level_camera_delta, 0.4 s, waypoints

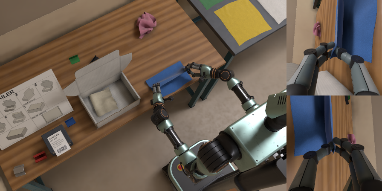R 351 1606 818, -83 43 35, -28 -87 41, 0, tips 0 -7 146, 12 5 147, -12 3 147. L 175 1608 701, 0 44 90, 27 87 -42, 0, tips 0 6 147, 12 -6 147, -12 -5 148. Base. Camera 2476, 6 93 37, 100 -6 0

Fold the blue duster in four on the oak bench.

R505510493500500500500t500512495i500491496m500491496 L505509493500500500501t500487493i500510495m500511495 B500500500
